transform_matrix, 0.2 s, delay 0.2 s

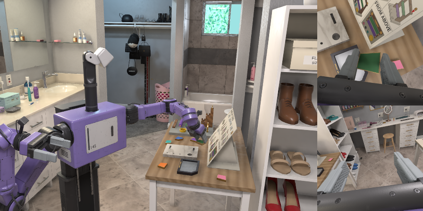R 352 -350 391, 82 55 -19, 55 -83 -2, 94. L 431 461 200, 4 58 -81, 100 -6 1, 45. Base. Camera 1163 -780 809, -62 73 -28, 76 65 1
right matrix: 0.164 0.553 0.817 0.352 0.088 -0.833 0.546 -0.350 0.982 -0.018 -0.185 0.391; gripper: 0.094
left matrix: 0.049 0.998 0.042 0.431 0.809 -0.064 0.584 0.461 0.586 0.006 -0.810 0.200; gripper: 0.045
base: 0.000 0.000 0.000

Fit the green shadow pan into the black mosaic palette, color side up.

right matrix: 0.164 0.553 0.817 0.351 0.087 -0.833 0.546 -0.352 0.983 -0.018 -0.185 0.391
left matrix: 0.049 0.998 0.042 0.432 0.808 -0.064 0.585 0.459 0.587 0.005 -0.810 0.200; gripper: 0.037
base: 0.000 0.000 0.050
